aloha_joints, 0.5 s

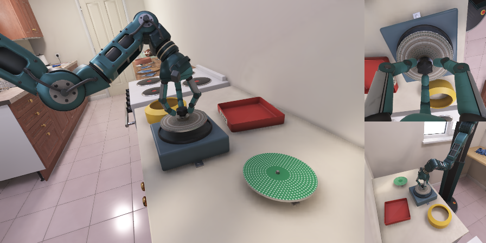R joints 23 30 89 -35 -97 -128, 496 -245 1034, 0 1 -100, -5 100 1, 40, tips 0 -29 152, 25 14 153, -24 14 153. Torso joints 813. Base. Camera 39 -554 1263, 74 51 -45, 50 -85 -15
[0.402, 0.527, 1.545, -0.618, -1.697, -2.226, 0.27, 0.000, -0.029, 0.152, 0.025, 0.014, 0.153, -0.024, 0.014, 0.153, 0.813, 0.000, 0.000, 0.000]

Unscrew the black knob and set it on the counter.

[0.388, 0.646, 1.323, -0.757, -1.956, -1.745, 0.12, 0.000, -0.019, 0.150, 0.012, 0.007, 0.149, -0.012, 0.007, 0.149, 0.813, 0.000, 0.000, 0.000]
